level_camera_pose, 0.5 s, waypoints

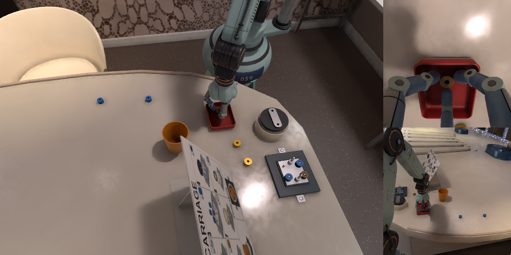R 104 698 524, 0 100 0, 93 0 -36, 26, tips 0 -21 146, 18 10 146, -18 10 147. Base. Camera 723, 0 84 54, 100 -1 0
R526675381500600500593500464026t500500500i500500500m500500500 B500500500

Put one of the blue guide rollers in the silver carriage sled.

R511662385500600499596500473036t500495500i505503500m496502500
